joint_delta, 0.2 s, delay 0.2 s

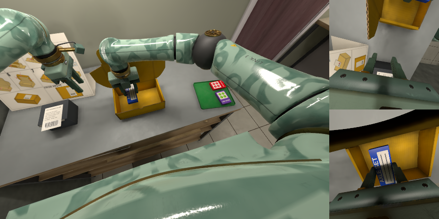R joints 87 1 -92 70 111 -102 101, 505 37 101, 0 -1 -100, 0 -100 1, 45. L joints 84 39 -73 89 120 -120 -3, 538 224 176, 0 -1 -100, -100 2 0, 40. Torso joints 310. Base. Camera 139 -18 547, 45 -14 -88, -30 -96 0

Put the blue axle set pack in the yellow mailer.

R418443485387399583429497 L500500500501500500500500 B500500500
